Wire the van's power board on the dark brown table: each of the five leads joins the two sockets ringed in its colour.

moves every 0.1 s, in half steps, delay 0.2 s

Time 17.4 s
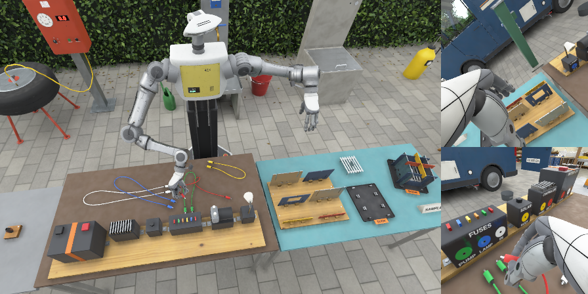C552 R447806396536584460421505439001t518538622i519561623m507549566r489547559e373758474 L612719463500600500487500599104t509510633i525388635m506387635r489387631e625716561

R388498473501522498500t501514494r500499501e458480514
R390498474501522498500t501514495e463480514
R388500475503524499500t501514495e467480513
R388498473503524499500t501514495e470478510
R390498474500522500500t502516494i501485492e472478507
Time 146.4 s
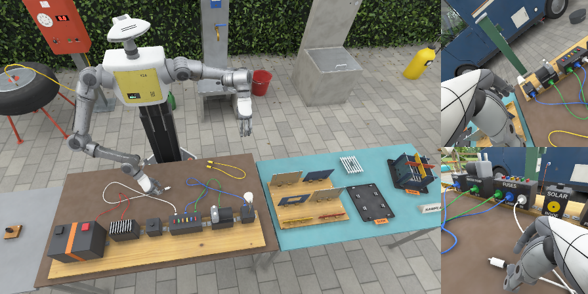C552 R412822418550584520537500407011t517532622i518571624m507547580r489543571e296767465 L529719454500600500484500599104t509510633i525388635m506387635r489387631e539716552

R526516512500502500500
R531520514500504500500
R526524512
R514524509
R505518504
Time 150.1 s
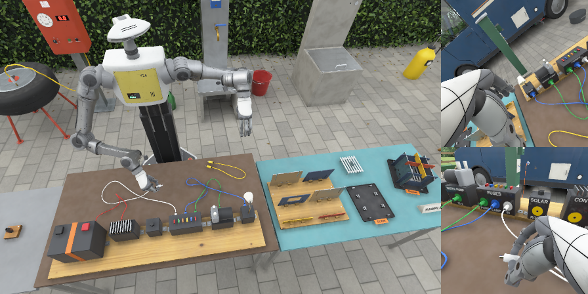C552 R408813415554584510516501401000t518539622i522562623m507549566r489547559e296771472 L529719454500600500484500599104t509510633i525388635m506387635r489387631e539716552

R404492455502548501500t503530484i506473481e484510537
R402498455502548501500t503530484e489510534
R400502454502550501500t503530484e493508529
R396502452504550501500t503530484r500500501
R398502453504550501500t504530484
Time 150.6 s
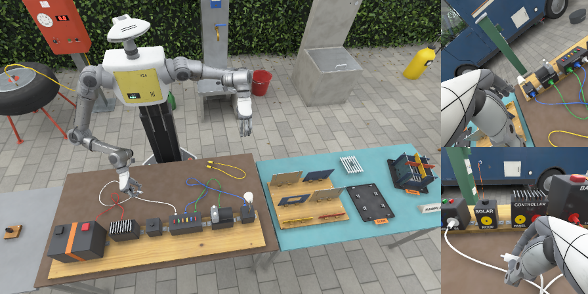C552 R384807402553584489475503403000t518539621i519561622m507549567r489547559e289771481 L529719454500600500484500599104t509510633i525388635m506387635r489387631e539716552

R400502454502550501500t504530484e508508512
R400502454502552501500t504530484e509506505
R398500453503552499500t504530484e513506499
R401500452503550499500t503530484e516506491
R401500452502550501500t503530484e517504483
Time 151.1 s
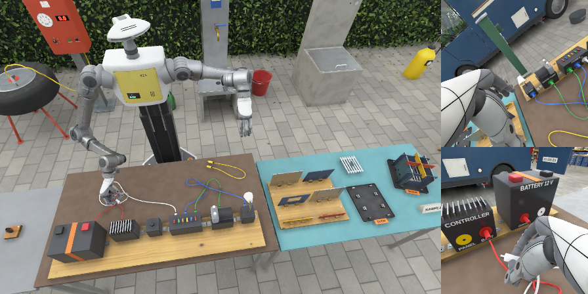C552 R357807388544584469435506424000t518539621i519562622m507549567r489547560e289773485 L529719454500600500484500599104t509510633i525388635m506387635r489387631e539716552

R402502453502550501500t503530484e519502477
R404504453503548499500t503530484e523500472
R410510455501546498500t503530484e525498469
R416522458500544500500t503530484e525496467
R429532461502536501500t503530484
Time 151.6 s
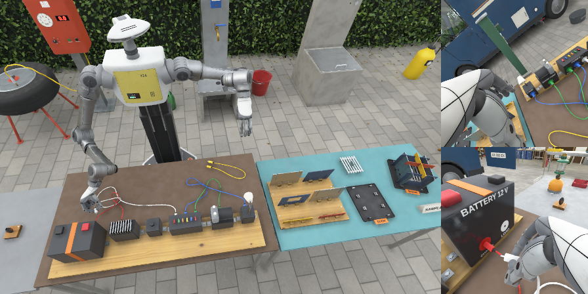C552 R331808374528585455409509460000t518539621i519562622m507549567r489547560e293773481 L529719454500600500484500599104t509510633i525388635m506387635r489387631e539716552

R447536465502528501500t503530484
R468530467500518500500t503530484
R486518469500510500500t503530484
R496506477t503530484
R499502487t503530484i506473482
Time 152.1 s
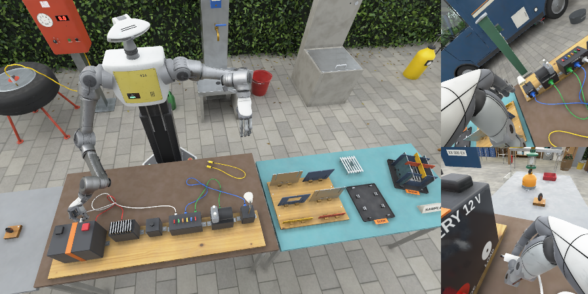C552 R314815363515585449401511488000t518539621i519562622m507549567r489547560e299772474 L529719453500600500484500599104t509510633i525388635m506387635r489387631e539716552

Rt503526487i505476486r500500499
Rt502521491i504481490m500501498r499501498
Rt501516493i503486493
Rt501514494i503487494m500500499
Rt501514494m500500501r500500501
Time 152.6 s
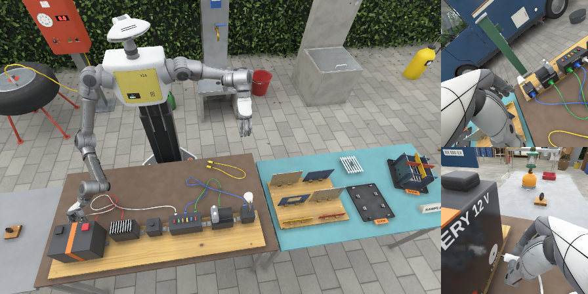C552 R314816360514585449401510490000t518539622i519562623m507549567r489547559e301771470 L529719454500600500484500599104t509510633i525388635m506387635r489387631e539716552

Rt501514494
Rt501514494i500487493m500500501
Rt501514494
Rt501514494r500499500
Rt501514494
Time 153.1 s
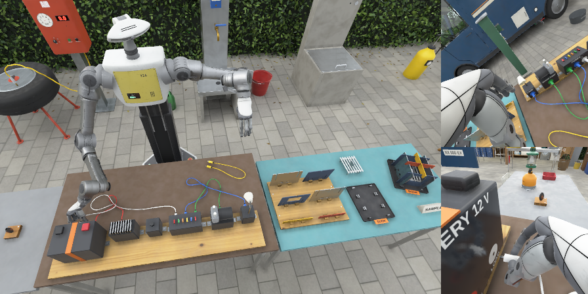C552 R314816360514585449401510490001t518539622i521562624m507549567r488547560e301771470 L530719454500600500484500599104t509510633i525388635m506387635r489387631e539716552

Rt501514494
R497500497t501514494
R496500492t501514494
R498498489t501514494
R498498489t501514494
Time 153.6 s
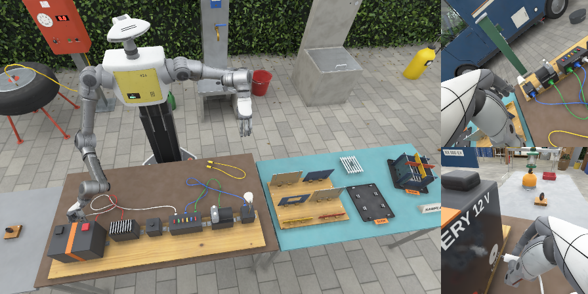C552 R314817359514585449401510490000t518539622i519562623m507549567r488546560e301771470 L529719454500600500484500599104t509510633i525388635m506387635r489387631e539716552

R500498489t501514494
R500498489t501514494
R499500491t501514494
R498500493t501514494
R500498489t501517493i503484492
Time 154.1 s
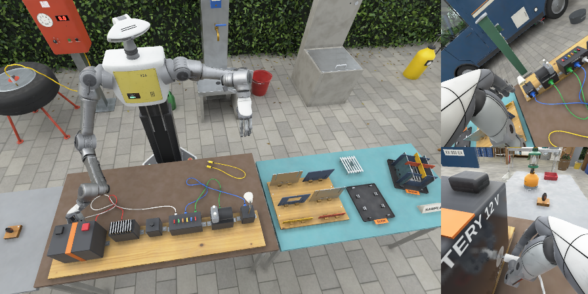C552 R314817356514585449401510490001t518539621i519562623m507549567r488546560e303770467 L530719454500600500484500599104t509510633i525388635m506387635r489387631e539716552

R501500485t502521491i504481489
R501500481t502524489i505478487
R500498478t502527487i505476485
R499498480t503530485i506474483e503490482
Rt504531485i507473481e499492487
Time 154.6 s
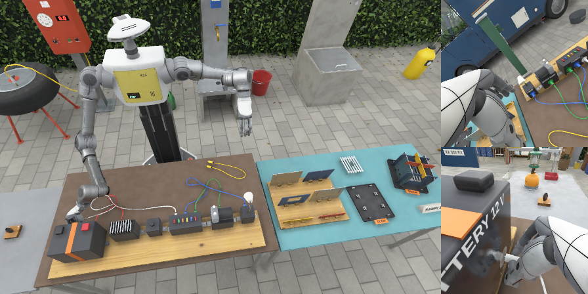C552 R314817354514585449401510490000t518539621i519561623m507549567r488546560e304770465 L529719454500600500484500599104t509510633i525388635m506387635r489387631e539716552

Rt503531485i506473481
Rt504531485
Rt503527488i505477485
R499500491t501512496i502489495
R500500494t500499500i500500501
R499500497i500501500
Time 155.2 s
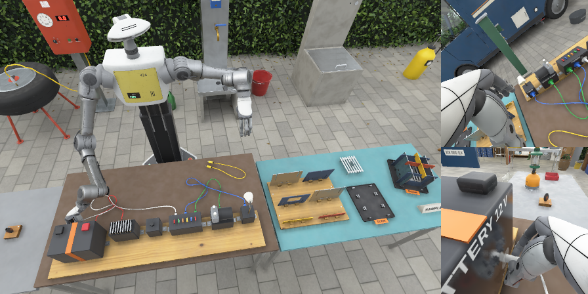C552 R314817353514585449401510490001t518538621i519561622m507549567r488546560e304769464 L529719454500600500484500599104t509510633i525388635m506387635r489387631e539716552

R499500502
R499500508t500499500i500500499
R498494510t500498500i500501500
R496482516t499494500i499506500m500499503r500499502
R495466524500498500500i499508500m500499506r501498506
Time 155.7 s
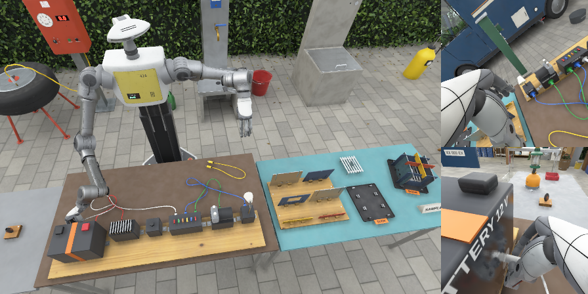C552 R314816353514585449401510490004t517536621i519563623m507549567r488546560e303769464 L530719453500600500484500599104t509510633i525388635m506387635r489387631e539716552

R493448529504490500500t499497501m500499506r501497507
R491432531508480501500i500502501m500500506r500498507e454488515
R491418531515468501500m499500506r500499505e440476507
R489408528518458503500m499499506r500500504e432464498
R490408526520452503500m500499504e431456491
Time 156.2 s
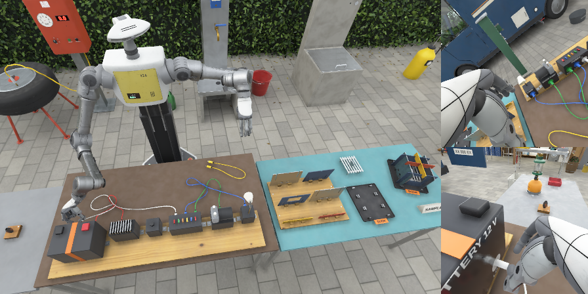C552 R313804360518587454402510480012t516531622i518571623m507548575r489543568e297769469 L530719454500600500484500599104t509510633i525388635m506387635r489387631e539716552

R491414524521450506500e433450485
R493426525522450510500e440448484
R495436526518450513500e445448486
R495442526518450515500
R495444526518452515500
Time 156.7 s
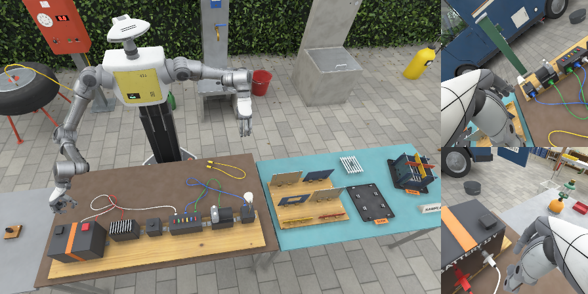C552 R312783368526595481419511443012t516531622i518570624m507547580r489543571e279758468 L529719454500600500484500599104t509510633i525388635m506387635r489387631e539716552

R495444526518452513500
R495446526518452513500
R497446525516452515500
R497450525515456512500
R497462520512466509500
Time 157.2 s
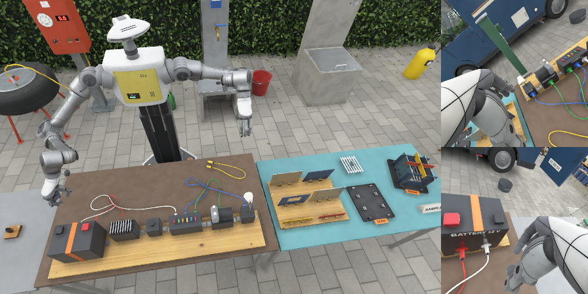C552 R311768376515599506450513415012t516531622i518570624m507547580r489543571e267744464 L529719454500600500484500599104t509510633i525388635m506387635r489387631e539716552

R497474514509478505500
R497488507505488504500
hold
hold
R499498502
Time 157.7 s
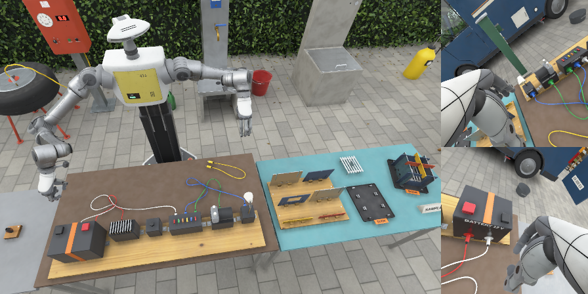C552 R310761380505599516470517406012t516531622i518570624m507547580r489543571e262735462 L529719454500600500484500599104t509510633i525388635m506387635r489387631e539716552

Li499500500m500504500
Li497500500m499525496r499517501
Li494500500m499554477r499546491
Li493500500m500556458r500566460
Lm501534455r501548443
Lm501512473r502520454
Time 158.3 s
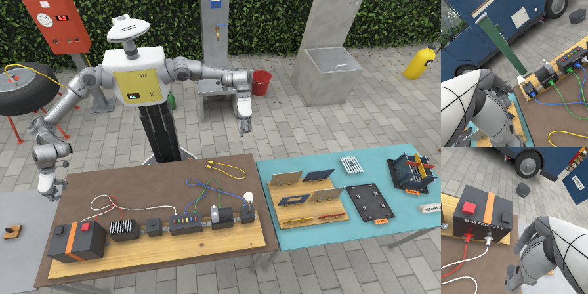C552 R310761379505599516469517406012t516531622i518570624m507547580r489543571e262735462 L529719454500600500484500599085t509510633i520388635m506431622r488422627e539716552

Lm501503489r501502479
Lm500501494r501500494
Lt500497501i499501501
L494510504499502502500t501494501i499505501m500500497r500500499
L491524507499504504500t502491501i500508501
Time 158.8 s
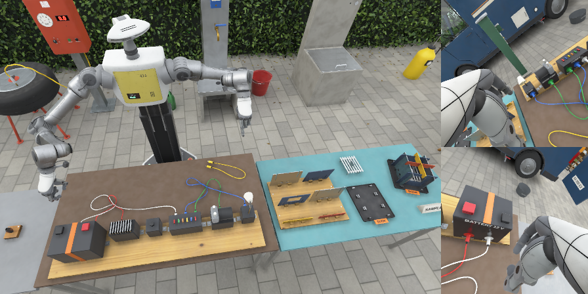C552 R310761379505599516469517406012t516531622i518570624m507547580r489543571e262735462 L529719454500600500484500599073t509510633i517389635m507453582r490457572e539716552

L483548511499506508500t502490500i500509500
R499498502 L478570513500508511500t501491500i500510500
L471588515499510515500t502491498i500510497
L468596518498512516500t502491495i500510494
L468600518498512516500t502490492i500510491
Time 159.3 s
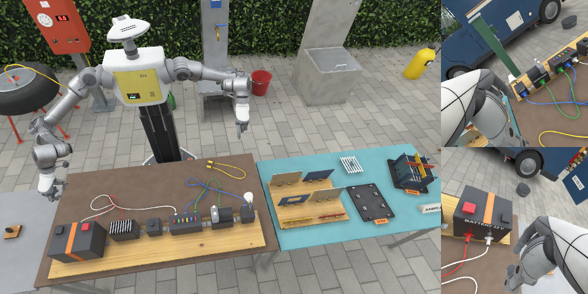C552 R310761379505599516469517406012t516531622i518570624m507547580r489543571e262735462 L525732455493600500490499599052t511496634i516403636m507453581r489457572e536725555

L468600518498512516500t502490490i500509491
L468600516501512515500t502490493i500509494
L468598516501512515500t502490496i501510497
L468596516501512515500i501510500e454550519
L468596516500512517500i501505500
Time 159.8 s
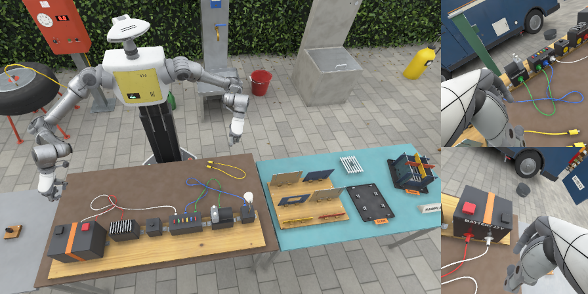C552 R310761379505599516469517406012t516531622i518570624m507547580r489543571e262735462 L516759459478598501501499600027t515480623i517420624m507453581r489457572e524742565

L468596516501512515500t501497500i501505500
L470594517501510513500t500497500
L474586514501510513500t500497500
L474580514501510513500t501496500
L474578512502510511500t500495499i500505498m500500499r500500499e474528495
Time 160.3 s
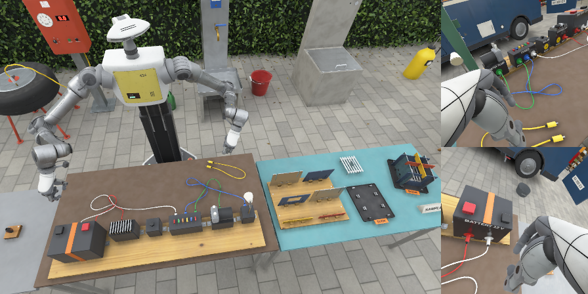C552 R310761379505599516469517406012t516531622i518570624m507547580r489543571e262735462 L507785463464593505512500599016t516473622i518429624m507453580r489457572e513753570

L474580512502510511500t500499500i499500500m500500499e473530492
L474580512503510514500t500499500i500499500m500500501
L474578514504510512500m500500501
L476574512502508511500
L479570511500508511500
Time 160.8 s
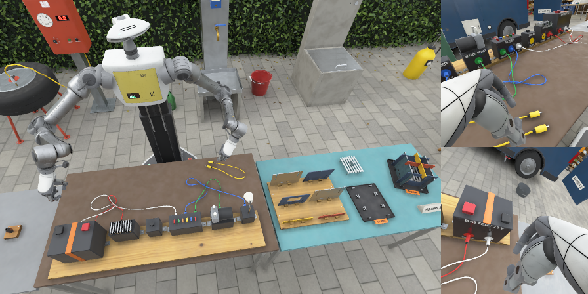C552 R310761379505599516469517406012t516531622i518570624m507547580r489543571e262735462 L501805466454588510521500598012t516469622i518430623m507453580r489457571e506760569

L484554509502506507500
L489534507502504505500
L494516504
hold
hold
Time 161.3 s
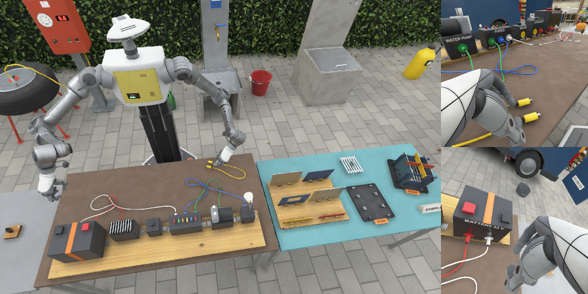C552 R310761379505599516469517406012t516531622i518570624m507547580r489543571e262735462 L495822468447584515527500596012t516469622i518430623m507453581r489457571e503764565

L499498502
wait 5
L492502505
L482510508
L473518509
L470524510
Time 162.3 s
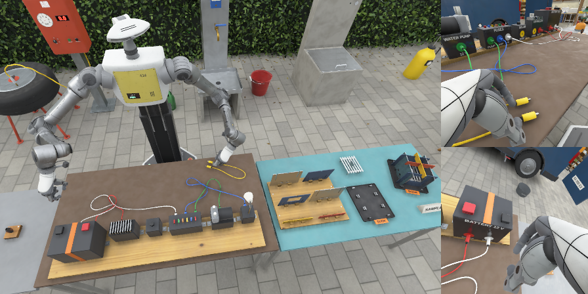C552 R310761379505599516469517406012t516531622i518570624m507547580r489543571e262735462 L494822469447584515527500596012t516469622i518430623m507453581r489457571e502765566

L476526508
L483526506
L492520504
L496518505
Li499498502
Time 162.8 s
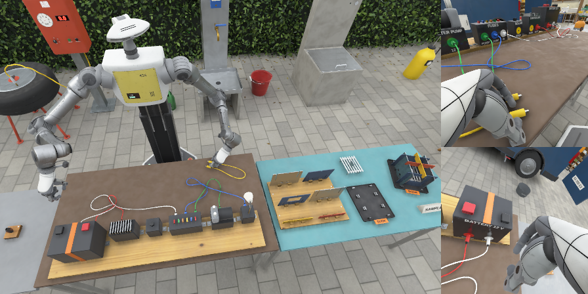C552 R310761379505599516469517406012t516531622i518570624m507547580r489543571e262735462 L488828470447584514527501596011t516469622i519431622m507453580r489457571e498767567

Li498497502
Li498497503
Li497496503
L498516506t500499500i498498502
Lt501496500i500502501
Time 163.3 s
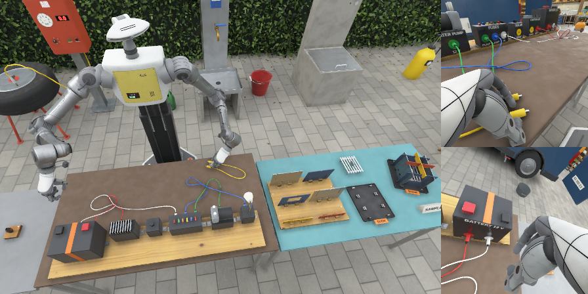C552 R310762379505599516469517406012t516531622i518570624m507547580r489543571e263735462 L488828470447584512527503596010t516469622i519432623m507453580r489457571e497767567

Li500503501
Lt501496500i500503501
Lt501496500i500503501
L499508504503500499500t500497501
L499508504t500501501i500501501
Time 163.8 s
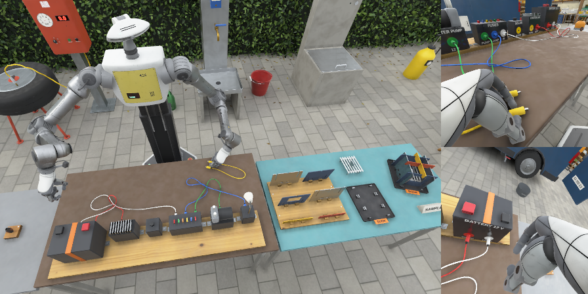C552 R310761379505599516469517406012t516531622i518570624m507547580r489543571e263735462 L488829470447584514527501596005t517465621i519436623m507453580r489457571e497768567

Lt500491497i501510495m500500498r500500499
Lt502479492i504520488m500500496r500500497
Lt503470486i506527481r500500497
Lt503471487i506525482m500500497r500500497
Lt503471488m500500497r500500497
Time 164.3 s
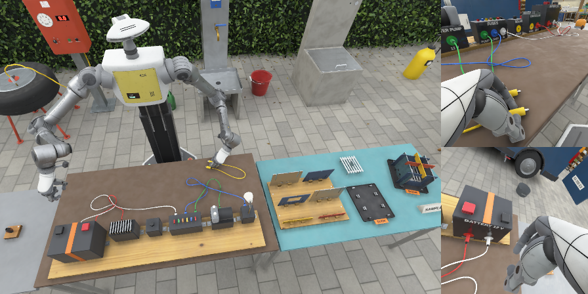C552 R310761379505599516469517406012t516531622i518570624m507547580r489543571e263735462 L488830470448584515527500596001t518463620i519440622m507453577r489457569e497767567

Lt503471488i506525483m500500497r500500497
Lt503471487m500500497r500500497
Lt503471487m500500497r500499497
Lt503471487m500500497r500499497
Lt503471487m500500497
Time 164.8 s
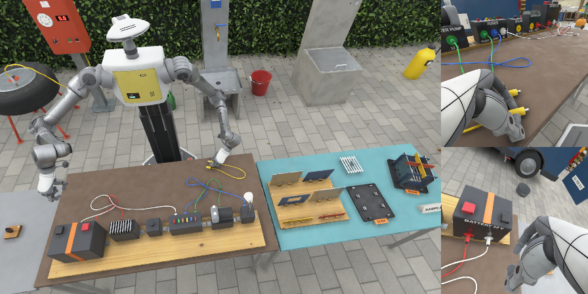C552 R310761379505599516469517406012t516531622i518570624m507547580r489543571e263735462 L488830470448584515527500596000t518463620i519440622m507453573r489457564e498767567

L497498501t503471487m500500497r500499498
L496488499t503471487m500499498e495504502
L492466493500496500500t503471486m500499498r500498499e494502504
L486446486502488501500t502476489i505521487r500498499
L471434470506478500500t501481492i503517490m500499498r500499498
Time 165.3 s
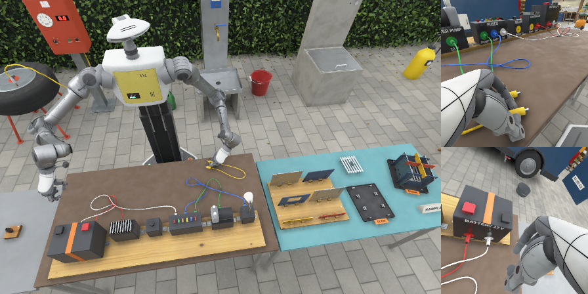C552 R310762379505599516469517406012t516531622i518570624m507547580r489543571e263735462 L487828470448584515527500596000t518462621i519440622m507452569r489455561e497768567

L456432453511468498500t501485494i503513493r499499498
L447436442513462499500t501481493i503516491r499500499
L443444436513458500500t502478491i502519488r500500501e442546461
L439462430514452503500t503475489i502522486m500500501
L434480426516450504500t503472486i505524483
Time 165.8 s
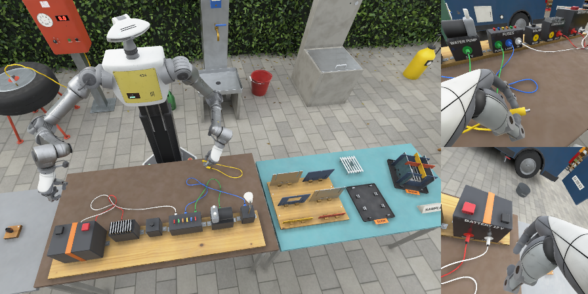C552 R310761379505599516469517406012t516531622i518570624m507547580r489543571e262735462 L477811458446584508501491600001t518463621i521440622m507451566r488453559e492771566

L431492423516448504500t503471485i506525482
L429498422515448506500t503470485i506527482
L427500421517448506500t503470485e418530418
L427502421517448506500t503470485e456516419
L429502422517448506500t503470484e475508418
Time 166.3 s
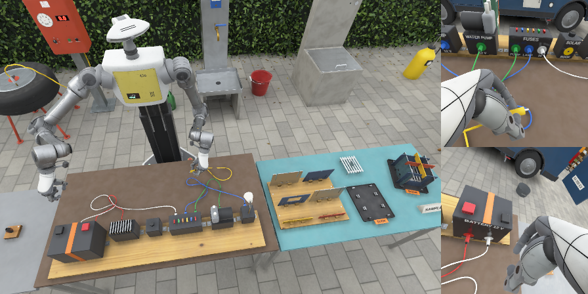C552 R310761379505599516469517406012t516531622i518570624m507547580r489543571e262735462 L460807437441581493456476587000t518462621i519440622m507451567r489453560e468784549

L429500422514446508500t504470484e479504415
L431500423511446511500t504470484e479498413
L430500425510448514500t504470484e479494413
L430500425509448516500t504470484e479490409
L430500425507446515500t504470484e476486404
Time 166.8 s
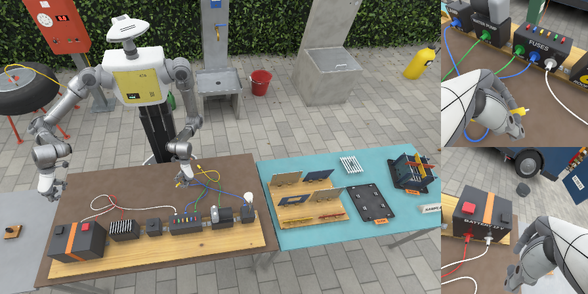C552 R310761379505599516469517406012t516531622i518570624m507547580r489543571e262735462 L440807414442578475424460552000t518462621i519440623m507451567r489453560e460787527

L433500423507446515500t504470484e475478401
L432500425506448517500t503470484e473472400
L434508430505452515500t503470484e473468407
L442516438503456514500t503470484e454470423
L453526444501462513500t503470484e450472439
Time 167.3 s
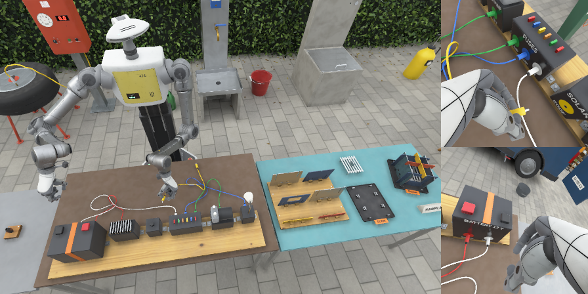C552 R310762379505599516469517406012t516531622i518570624m507547580r489543571e262735462 L421808392449572453416446509000t518462621i519440623m507451567r489453560e453782501

L461534451502470511500t503470484e470472444
L479528460502480507500t503470484e494472447
L494516466499490504500t503470484e509474454
L503506475499496502500t503470484e508480467
L506502485t503470484
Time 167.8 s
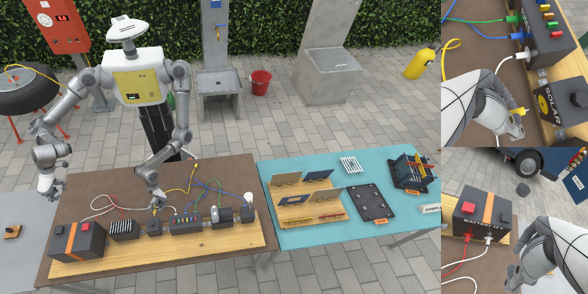C552 R309762379505599516469517406012t516531622i518570624m507547580r489543571e262735462 L411815377457569441422439485000t518462622i519440623m507451567r489453560e445774484

Lt503471485i505525483
Lt502476489i504521488m500500499r500500499
Lt501482492i503516492m500499498r500499498
Lt501486494i502512494r500499499
Lt501486494m500500501
